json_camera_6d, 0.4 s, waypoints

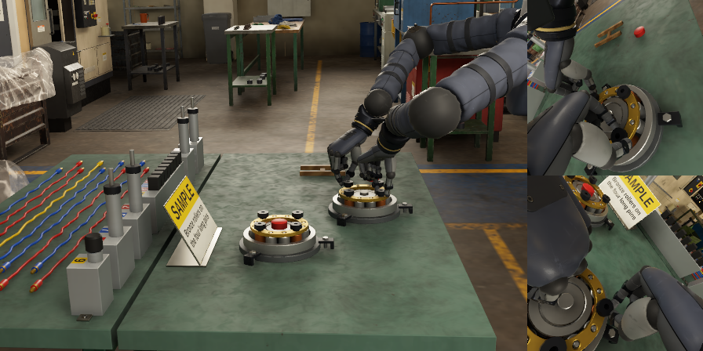R 213 14 1854, 2 96 28, -92 13 -37, 0, tips 11 41 121, 16 57 124, 7 44 63, -10 42 56, -22 41 51. L 291 36 1762, 3 97 26, 42 23 -88, 8, tips 23 -30 124, 15 -61 125, 7 -45 63, -10 -42 56, -22 -41 51. Base. Camera 1435, -3 -96 -27
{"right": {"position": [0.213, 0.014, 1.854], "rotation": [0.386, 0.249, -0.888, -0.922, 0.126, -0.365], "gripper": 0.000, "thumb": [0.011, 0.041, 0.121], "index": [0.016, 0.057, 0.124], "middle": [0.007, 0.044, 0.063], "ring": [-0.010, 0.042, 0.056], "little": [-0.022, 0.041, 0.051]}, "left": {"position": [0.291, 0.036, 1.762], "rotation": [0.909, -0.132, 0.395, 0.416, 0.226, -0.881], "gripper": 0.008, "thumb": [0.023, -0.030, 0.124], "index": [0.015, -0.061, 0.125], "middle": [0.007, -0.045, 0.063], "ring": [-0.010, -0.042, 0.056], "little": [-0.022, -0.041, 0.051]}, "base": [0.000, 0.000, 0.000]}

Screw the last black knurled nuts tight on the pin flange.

{"right": {"position": [0.220, 0.013, 1.844], "rotation": [0.393, 0.241, -0.887, -0.919, 0.131, -0.371], "gripper": 0.000, "thumb": [0.011, 0.042, 0.121], "index": [0.016, 0.056, 0.124], "middle": [0.007, 0.045, 0.063], "ring": [-0.010, 0.042, 0.057], "little": [-0.021, 0.041, 0.052]}, "left": {"position": [0.292, 0.036, 1.761], "rotation": [0.911, -0.132, 0.392, 0.412, 0.231, -0.881], "gripper": 0.000, "thumb": [0.023, -0.029, 0.124], "index": [0.015, -0.060, 0.125], "middle": [0.007, -0.045, 0.063], "ring": [-0.010, -0.042, 0.056], "little": [-0.021, -0.041, 0.051]}, "base": [0.000, 0.000, 0.000]}
